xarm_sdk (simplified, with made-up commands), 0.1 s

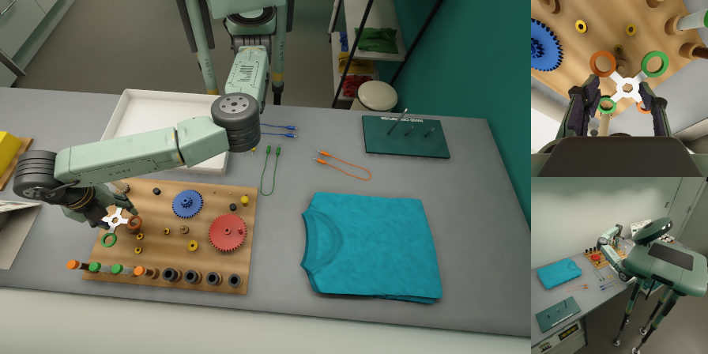R 563 -494 87, 0 0 -100, 36 -93 0, 63. Base. Camera 875 -183 720, -42 14 -90, 33 95 0
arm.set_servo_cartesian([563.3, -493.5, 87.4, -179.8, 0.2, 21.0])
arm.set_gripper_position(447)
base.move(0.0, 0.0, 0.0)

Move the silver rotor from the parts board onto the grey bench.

arm.set_servo_cartesian([523.0, -539.1, 89.4, -179.8, 0.1, 21.0])
arm.set_gripper_position(385)
base.move(0.1, 0.0, 0.0)
